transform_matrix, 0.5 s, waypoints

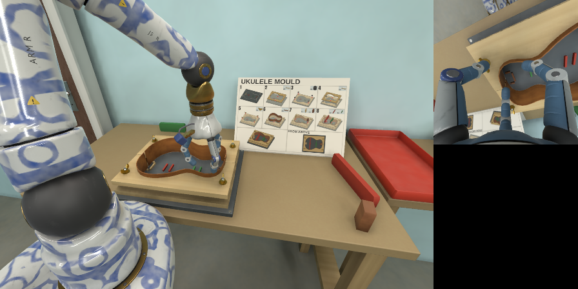R 343 -139 125, 0 -2 -100, 78 62 -2, 64, tips 0 -40 146, 35 20 147, -35 20 147. Base. Camera -117 -280 463, 84 20 -51, 21 -98 -4
matrix: -0.625 0.781 -0.004 0.343 0.781 0.624 -0.020 -0.139 -0.013 -0.016 -1.000 0.125; gripper: 0.064; thumb: 0.000 -0.040 0.146; index: 0.035 0.020 0.147; middle: -0.035 0.020 0.147
base: 0.000 0.000 0.000

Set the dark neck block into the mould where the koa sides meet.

matrix: 0.004 1.000 -0.019 0.331 0.996 -0.006 -0.088 -0.244 -0.088 -0.019 -0.996 0.121; gripper: 0.066; thumb: 0.000 -0.041 0.146; middle: -0.035 0.020 0.146
